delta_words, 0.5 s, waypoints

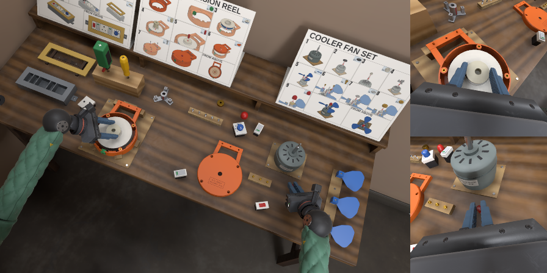R 428 1168 358, -9 62 78, 99 0 11, 11. L -245 1139 547, 71 66 23, 30 0 -95, 50. Base. Camera 1201, 8 90 42, 100 -9 0

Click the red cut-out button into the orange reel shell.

R down 1 close 11 L up 5 tipaway 0 close 10
